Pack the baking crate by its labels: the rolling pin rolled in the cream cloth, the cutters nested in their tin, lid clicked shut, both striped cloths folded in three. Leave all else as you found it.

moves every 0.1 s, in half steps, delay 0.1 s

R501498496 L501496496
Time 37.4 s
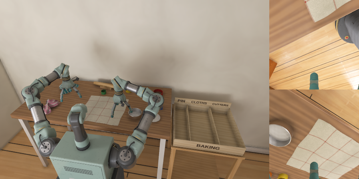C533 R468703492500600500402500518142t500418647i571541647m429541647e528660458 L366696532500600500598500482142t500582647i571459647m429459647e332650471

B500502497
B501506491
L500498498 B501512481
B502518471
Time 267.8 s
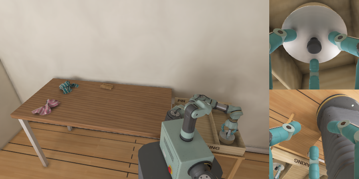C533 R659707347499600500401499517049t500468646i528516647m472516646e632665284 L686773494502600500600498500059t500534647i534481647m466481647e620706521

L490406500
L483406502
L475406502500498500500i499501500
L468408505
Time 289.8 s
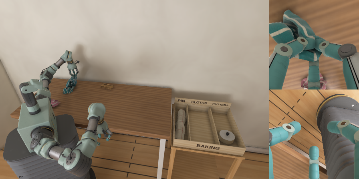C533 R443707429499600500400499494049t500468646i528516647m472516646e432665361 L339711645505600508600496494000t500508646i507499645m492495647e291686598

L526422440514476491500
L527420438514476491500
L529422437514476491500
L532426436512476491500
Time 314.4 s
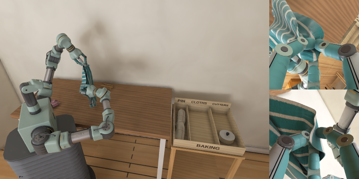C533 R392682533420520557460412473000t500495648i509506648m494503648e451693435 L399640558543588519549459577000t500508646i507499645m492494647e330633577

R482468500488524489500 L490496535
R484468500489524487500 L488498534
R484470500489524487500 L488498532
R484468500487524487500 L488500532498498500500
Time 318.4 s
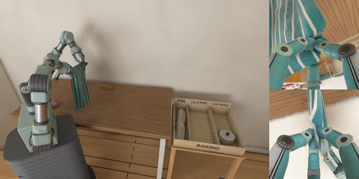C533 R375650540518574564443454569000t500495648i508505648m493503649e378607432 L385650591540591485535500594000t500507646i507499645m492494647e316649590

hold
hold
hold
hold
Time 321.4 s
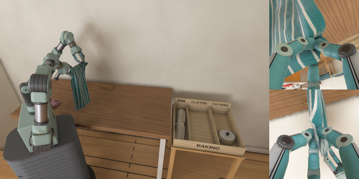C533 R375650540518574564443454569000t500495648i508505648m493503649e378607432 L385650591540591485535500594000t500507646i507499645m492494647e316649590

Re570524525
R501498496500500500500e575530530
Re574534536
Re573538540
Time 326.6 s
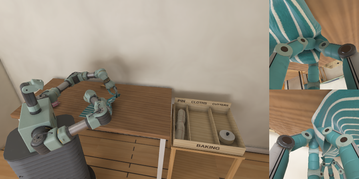C533 R442727528551579534438506578000t500495647i508505648m493503649e445674446 L452727579546588491526496597000t500507646i507499645m492494647e356691594

hold
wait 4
R488498499 L488496499
R477498501 L477496501
R462498505 L462496503
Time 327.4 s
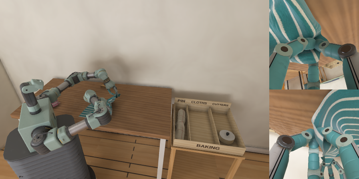C533 R442727527551579534438506578000t500495647i508505648m493503649e444674446 L451727579546588491526496597000t500507646i507499645m492494647e356691594

R455496508 L454498506
R449498508 L449500507
R449502507499500498500 L449502508
R449508507495500497500 L451506507501500496500
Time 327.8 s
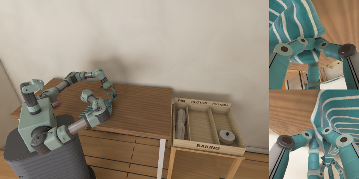C533 R435727529551579534438506578000t500495647i508505648m493503649e442673450 L445727580547588491526496597000t500507646i507499645m492494647e350692597

R451512507487500493500 L451512507499500494500
R453516509483498492500 L452518505498500489500
R453518509480498489500 L451520507496500489500
R453520507480498489500 L452522505497500487500
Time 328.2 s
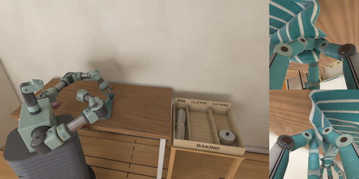C533 R427730530553579530438512578000t500495647i508505648m493503649e437671458 L437729582549586491525495597000t500507646i507499645m492494647e340694600

R455522506482498490500 L454524506496500489500
R457526506485500492500 L458526504498500491500
R462530505491500496500 L462530505499500494500
R464534504 L466534504
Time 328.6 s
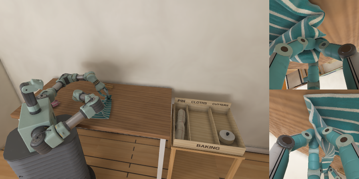C533 R419734532558579522438524575000t500495647i508505648m493503649e430670468 L429734583555583490525495597000t500507646i507499645m492494647e329699602

R469538503 L466536504
R469540503 L469538503
R469538503 L471536501
R475530502 L475532502
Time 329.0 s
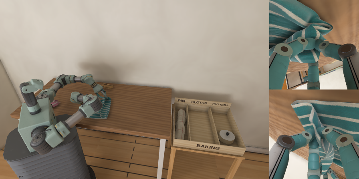C533 R414739533558579520439526575000t500495647i508505648m493503649e426673473 L424739584557582490525495597000t500507646i507499645m492494647e321701602

R481522502 L482522500
hold
R494504499 L495502497
hold
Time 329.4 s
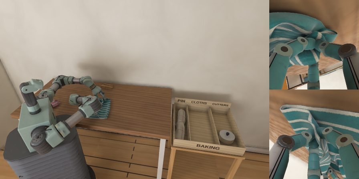C533 R410745534558579520439526575000t500495647i508505648m493503649e425676476 L420745585557582490525495597000t500507646i507499645m492494647e317703602

hold
hold
hold
hold
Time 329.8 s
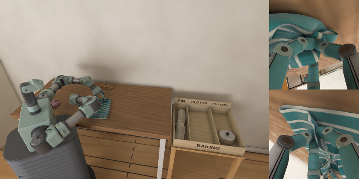C533 R410745534558579520439526575000t500495647i508505648m493503649e424677476 L420745585557582490525495597000t500507646i507499645m492494647e317703602

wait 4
Rt500517490i477487484m523487483 Lt500487493i483506489m518512487
Rt500506495i488493491m512494490 Lt500496496i492501494m509507492
Rt500485500i506503497m493505497 Lt500512500i508492500m493498498
Rt500479500i517510499m483511498 Lt500519501i519486502m483492500
Rt500475501i519511500m479513500 Lt500518502i521485503m480490502
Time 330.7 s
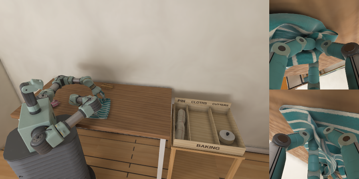C533 R410745534558579520439526575006t500488647i510506646m491504646e424677476 L420745585556582490525495597008t500514645i510496644m490494644e317703602

Rt500486500i514508501m485509501 Lt500513501i514491502m487492502
Ri506503500 Lt500506500i505497500m495497500
Ri501501500m498501500
hold
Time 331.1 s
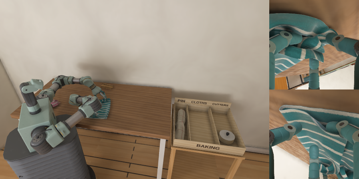C533 R410745534558579520439526575045t500469647i526515647m473515646e424677476 L420745585556582490525495597044t500530646i526485646m474485646e317703602

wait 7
R497496497 L496496499
R488494499 L488494499
R477490501 L477490501
R466484504 L466484504
R460478505 L459478507
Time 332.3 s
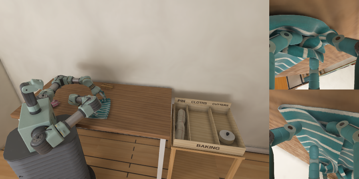C533 R409745534558579520439526575045t500469647i526515647m473515646e423676477 L418745585556582490525495597044t500530646i526485646m474485646e316702602

R460470505 L460470505
R467464500 L467464502
R476458498 L475456500
R482452496 L484452500
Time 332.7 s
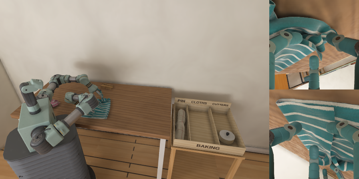C533 R402740535558579520439526575045t500469647i526515647m473515646e419673480 L411740586557582490525495597044t500530646i526485646m474485646e309700602

R485448494 L488446499
R487448495 L490448500
R491456496 L492454500
R495468497 L492468498
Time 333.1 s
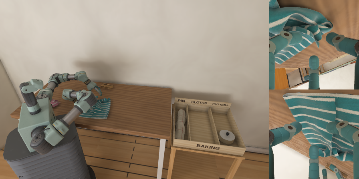C533 R399732535558579520439526574045t500469647i526515647m473515646e417668480 L409732587557582490525495597044t500530646i526485646m474485646e308698602

R497482497 L496482499
hold
L499496498
hold
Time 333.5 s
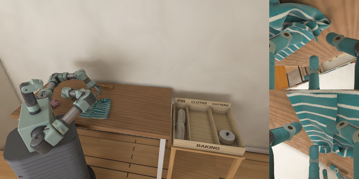C533 R399729535558579520439526575045t500469647i526515647m473515646e417665479 L409729587556582490525495597044t500530646i526485646m474485646e308697602

hold
R508496494497492503500t500497499i503502500m497502500 L505496497501500504500t500504500i503498500m496498500e514492503
R516496492492484506500 L511494496502500509500
R527494488488474509500t500497500i503501500 L521492497503498513500
R534494487485468513500 L526492494502498517500
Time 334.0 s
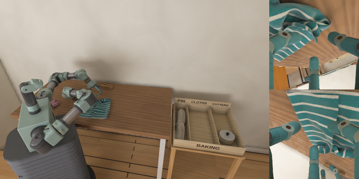C533 R400729534556581521434527571051t500467646i529517647m471517646e419665478 L409729587554583490525495597051t500534646i529484646m471483646e309696602

R536492486482464514500 L528494494502496519500
R538492486482464516500 L528492496503496521500
R538492488482464514500 L528492496503498521500
R538494488482464514500 L528492496503498521500
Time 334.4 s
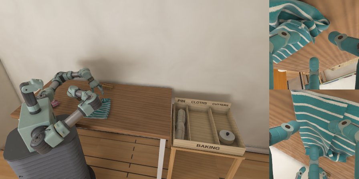C533 R406728532544587522419527553052t500466647i530517647m470517646e427666470 L414729587545589492524497597052t500534646i529483646m470483646e319694603

R538494488482462514500 L528492494504498519500
R538494486482462516500 L528492494506496520500
R538492486482462516500 L528492494506496520500
R538492486482464514500 L528492496503496521500
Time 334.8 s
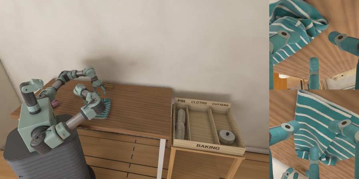C533 R413728531531593521408524531052t500466647i530517647m470517646e434668462 L419728586534594494523498597052t500534646i529483646m470483646e331691602

R538492488482464514500 L528492496503498521500
R538492488482464514500 L528494496503498521500
R538494488482464514500 L528494496504498519500
R538494488482462514500 L528492494504498519500
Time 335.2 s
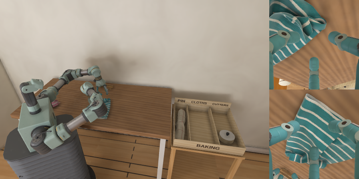C533 R419727529519597516402518508052t500466647i530517647m470517646e438668456 L423727586521598496521499598052t500534646i529483646m470483646e342687599

R538494488482462514500 L528492494504496519500
R538492488482462514500 L528492494506496520500
R538492488482464514500 L528494496506496520500
R536492488482464514500 L526492496504498519500
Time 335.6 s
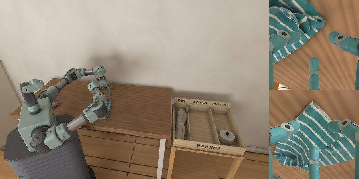C533 R426727527508599509402509484052t500466647i530517647m470517646e439668454 L428727586510599498519500598052t500534646i529483646m470483646e352682595

R529494490485470513500 L522492495502498517500
R520494492490478508500 L515494495
R510496494495488505500 L507494496503500507500
L502496499501500502500
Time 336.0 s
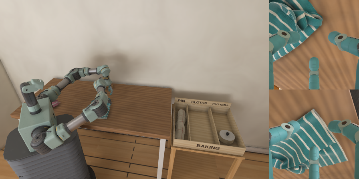C533 R431726526501600501405501468052t500466647i530517647m470517646e438667455 L432726586501600499518500598052t500534646i529483646m470483646e361678590

R499498498 L499496498
hold
hold
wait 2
L492502492t500495500i496502500m504502500
